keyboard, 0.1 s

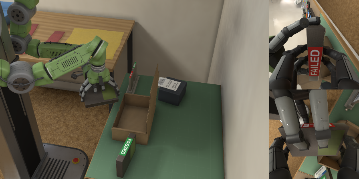R -147 835 1008, -3 100 8, 96 0 29, 126, tips 18 -79 142, 18 79 142, -18 79 143, -18 -79 143. L -151 833 1022, 42 28 -86, -8 96 27, 19, tips 18 18 146, 18 -17 146, -18 -17 146, -18 18 146. Base. Camera 978, 1 63 78, 100 -1 0

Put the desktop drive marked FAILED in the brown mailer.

R> a1 L> a1 x15
